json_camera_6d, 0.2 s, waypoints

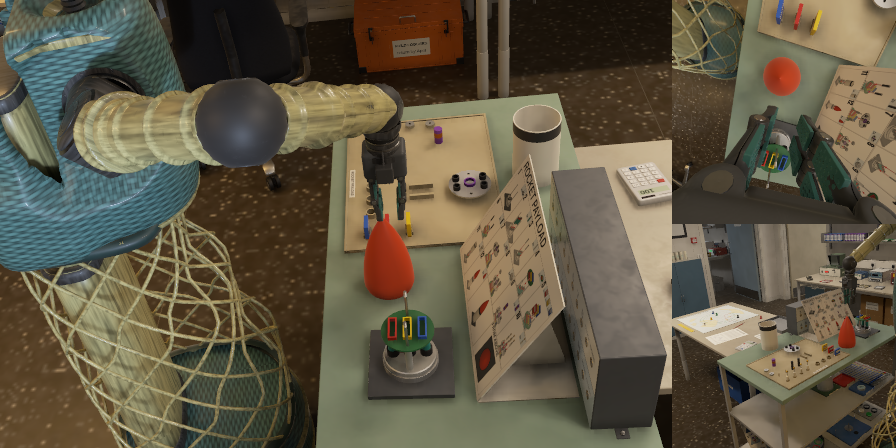R 106 -36 1624, 13 74 66, 99 -6 -12, 28. Base. Camera 1349, -13 -73 -67
{"arm": {"position": [0.106, -0.036, 1.624], "rotation": [0.048, -0.667, 0.744, 0.991, -0.064, -0.121], "gripper": 0.028}, "base": [0.000, 0.000, 0.000]}

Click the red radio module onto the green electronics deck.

{"arm": {"position": [0.100, -0.097, 1.709], "rotation": [0.054, -0.674, 0.737, 0.990, -0.059, -0.126], "gripper": 0.028}, "base": [0.000, 0.000, 0.000]}
